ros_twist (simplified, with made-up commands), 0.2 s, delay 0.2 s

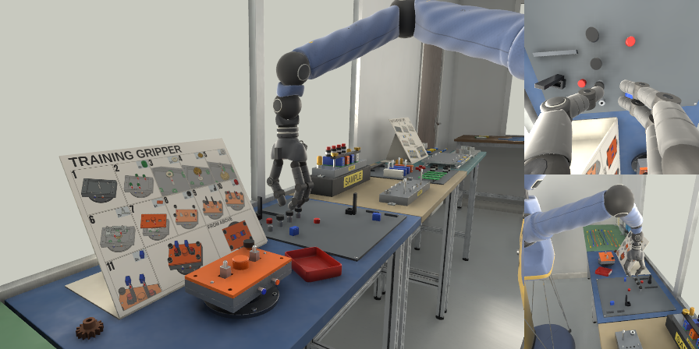R 710 -183 81, -3 1 -100, -99 13 3, 25, tips 0 -24 176, 15 23 178, -15 23 178. Base. Camera 185 646 342, 59 -79 -19, -80 -60 -1

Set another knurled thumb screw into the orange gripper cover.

twist: {linear: {x: 0.052, y: -0.156, z: -0.020}, angular: {x: 0.00, y: 0.02, z: 1.01}}
gripper: {position: 0.025}
thumb: {thumb_x: 0.000, thumb_y: 0.000, thumb_z: 0.000}
index: {index_x: 0.000, index_y: 0.000, index_z: 0.000}
middle: {middle_x: 0.000, middle_y: 0.000, middle_z: 0.000}
cmd_vel: {linear: {x: 0.000, y: 0.000}, angular: {z: 0.00}}
